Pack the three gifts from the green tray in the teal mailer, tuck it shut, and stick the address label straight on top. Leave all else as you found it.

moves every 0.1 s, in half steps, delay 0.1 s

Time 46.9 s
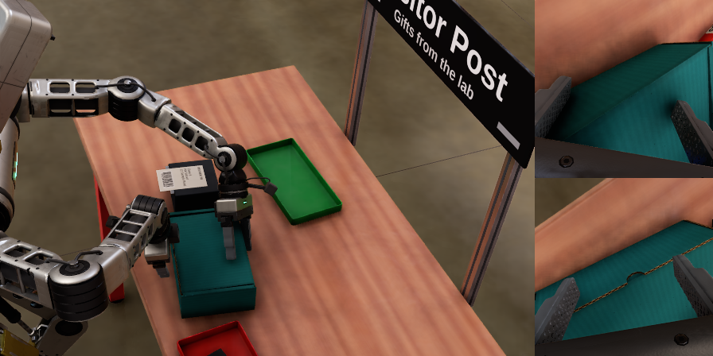C542 R461835555507593536490465593090e436765469 L502847566514577438467445423096e433795636

R500490500
hold
L499516502506500499500
hold
hold
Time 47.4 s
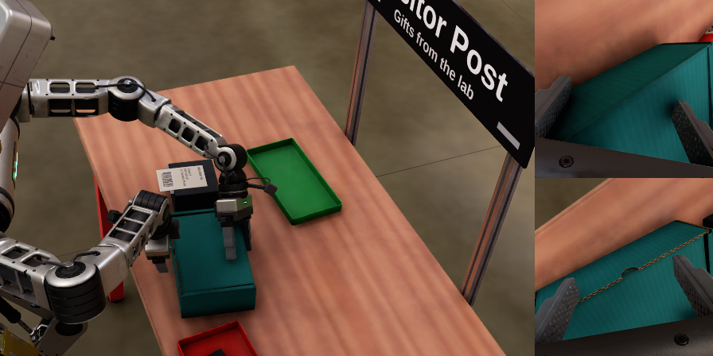C542 R461833555505593537491464593090e436765469 L502847566514577438467444424096e433795636

hold
hold
R503502500
R506502499
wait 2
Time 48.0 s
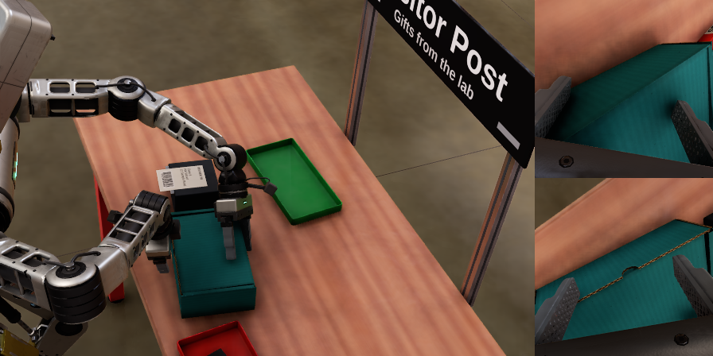C542 R461833555505593536491464593090e436765469 L502847566514577438467444424096e433795636

R500502500
hold
R496502509502510514460 L499498502
R488500524509528536460 L499468502
R485498536513540551467 L500438510506502499500
R481494541514544556500 L499422522506504499500
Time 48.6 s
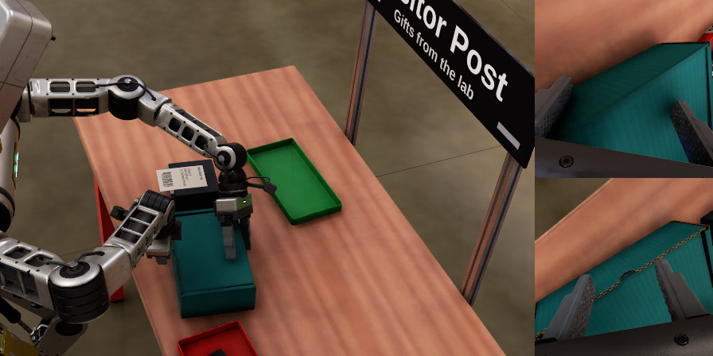C542 R460834559495591540509460591040e438767471 L502843566514578439467446423095e433790637

R483494542516546558500 L500424544508508496500
R484496540516546558500 L502428573510512493500
R484496540514546556500 L502430597511518491460
R484494543515544555500 L503430607513520492460
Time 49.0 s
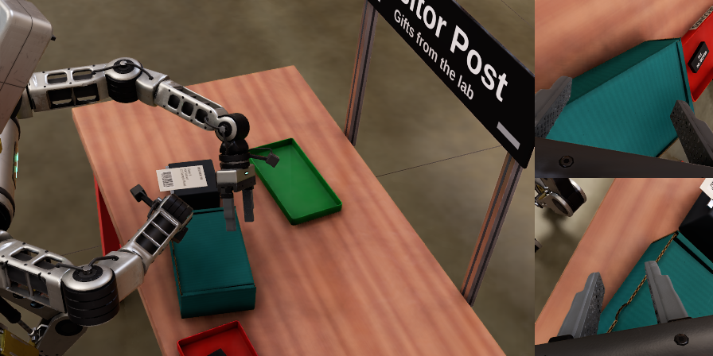C542 R456833567474580555555465576040e441773473 L502827578513581443459452422095e431782644

R487492542515544555500e508528503 L502430612514520490460
R488492541514546556500e504526498 L502430612514522490460
R490492542514546556500e502530494 L502446587512516494460
R491492540517544556500e502536497 L502474543507508497483
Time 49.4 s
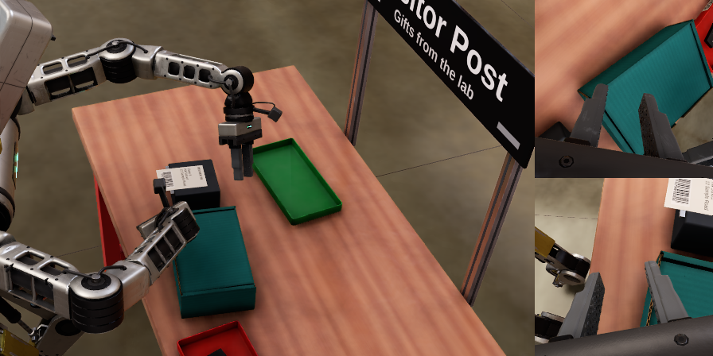C542 R453831576467561572586489549040e443779473 L503812601511586450445463425003e428774649

R491494540517544556500e500538493 Le497490498
R491496540514546556500e499540492
R488498541514546556500
R488502541515546555500
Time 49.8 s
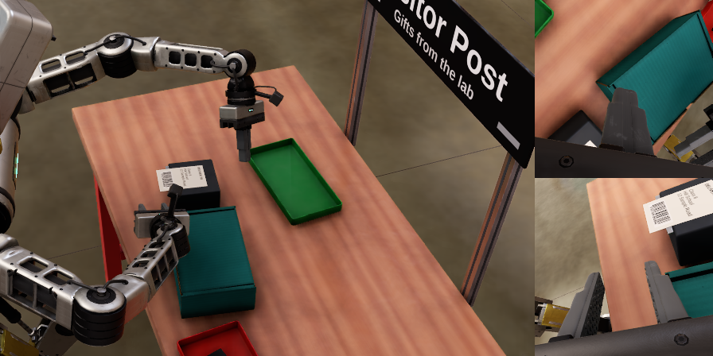C542 R451830585473539588595524518040e442788471 L503810604510587451443465426000e428773648

R488508541515544555500
R487510542515544555500
R487510542515546555500
R488512541514546556500
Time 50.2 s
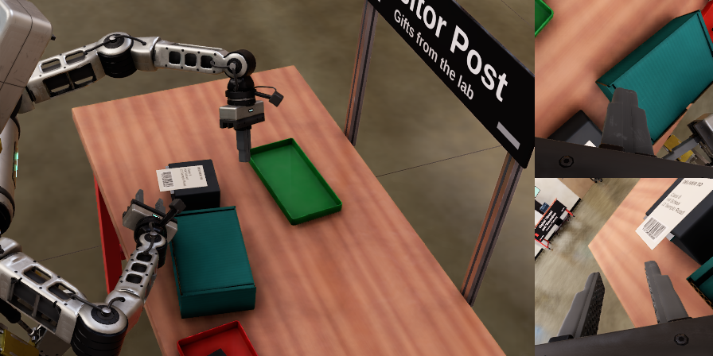C542 R449831593489523597583556496040e442798472 L503811604510587451443465426000e428773648

R489514539514546556500
R488514538515546555500
R488516538515546555500
R489518536515546555500e438626559
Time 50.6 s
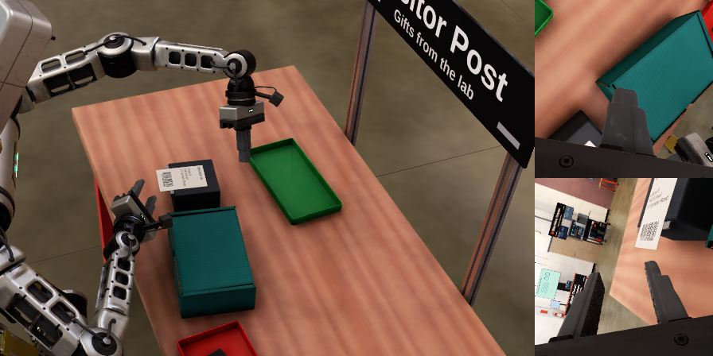C542 R445834603519513597543588480040e433829478 L503811604510587451443465426000e428773648

R489518536514546556500e432614572
R489518536514546556500e422604582
R487520535514546556500e412592592
R486524534514546556500e407578601
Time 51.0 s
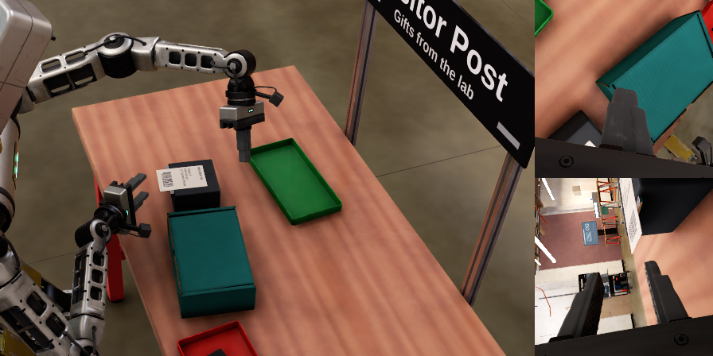C542 R443837611544517588497599483040e417851496 L503810604510587451443465426000e428773648

R487518525512538543500e425552582
R494508513505520521500e461524541
hold
hold
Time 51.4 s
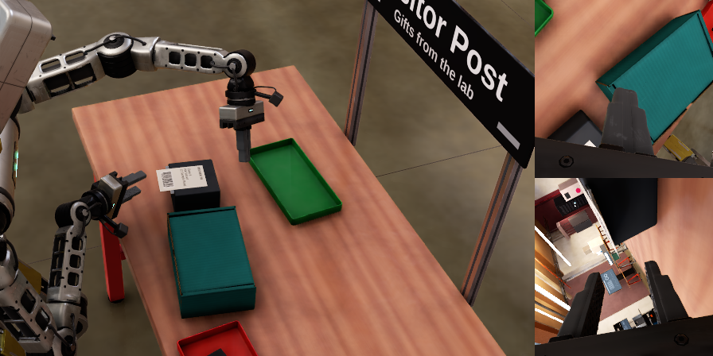C542 R441840615557524578470595493040e407858507 L503811604510587451443465426000e428773648

hold
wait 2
R499500502
hold
hold
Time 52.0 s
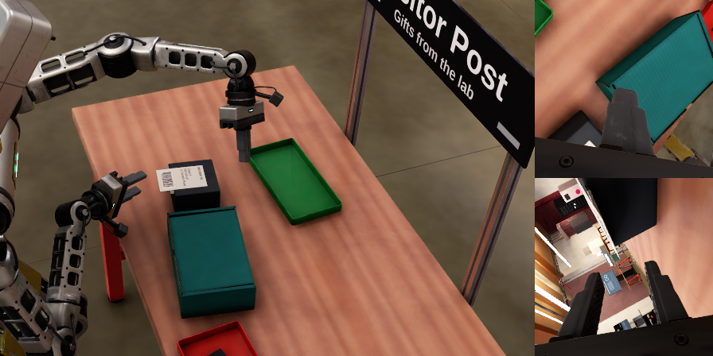C542 R441840616557524579470595493040e407858507 L503811604510587451443465426000e428773648

hold
R518502506
R539504511
R548504512 L500500500
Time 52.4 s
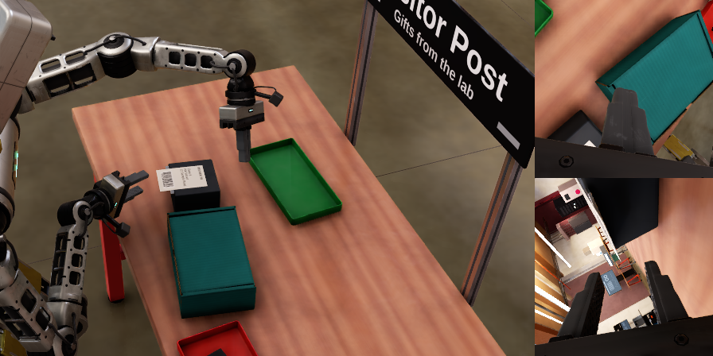C542 R444840616557524579470595493040e408858507 L503811604510587451443465426000e428773648

R544502511e529486504
R537498509e529486504
R534496507e525488503
R519496504
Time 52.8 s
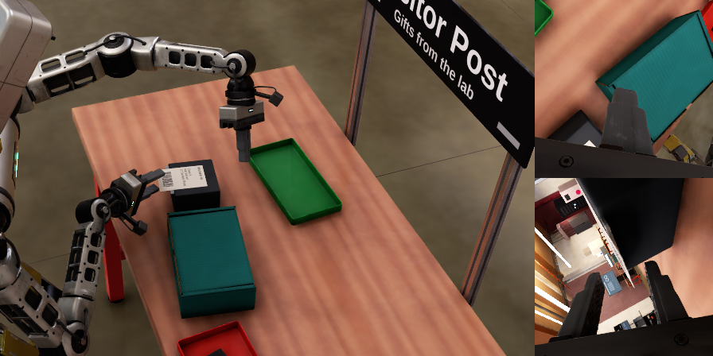C542 R452840619557524579470595493040e414855508 L503811604510587451443465426000e428773648

hold
R500500500
R500500500500500500460
hold
hold
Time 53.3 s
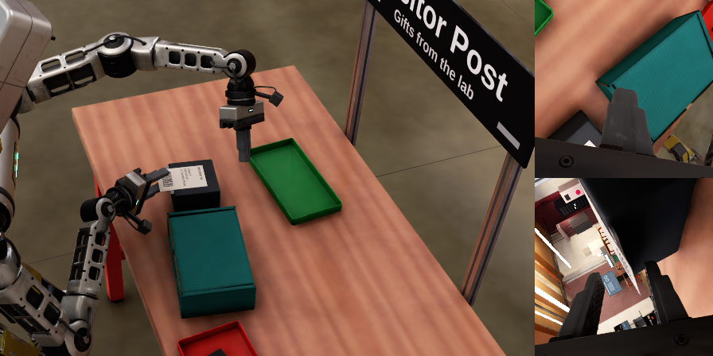C542 R454840619557524579470595493014e415854509 L503811604510587451443465426000e428773648

hold
hold
hold
R503482500
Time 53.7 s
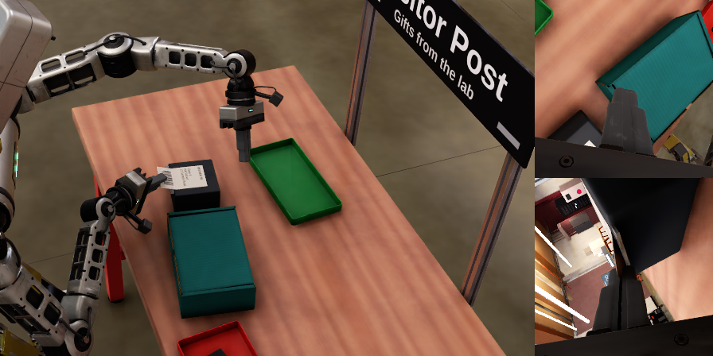C542 R454839619557523579470595493000e415854509 L503811604510587451443465426000e428773648

R504458501
R506434499e533482519
R503428492e537478517
R511430474500500503500e540474499
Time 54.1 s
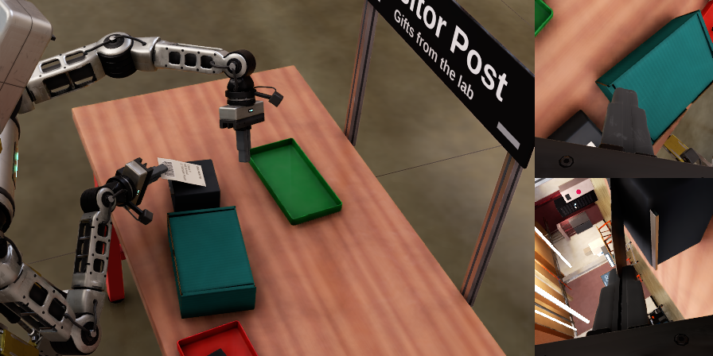C542 R455828618557524579470595493000e421851512 L503811604510587451443465426000e428773648

R525438451500500507500e539470476
R543452425499500509500e539466445
R555464404497500510500e533462415 L498502499500504497500
R560476391497502510500e521460397 L494514488503524485500
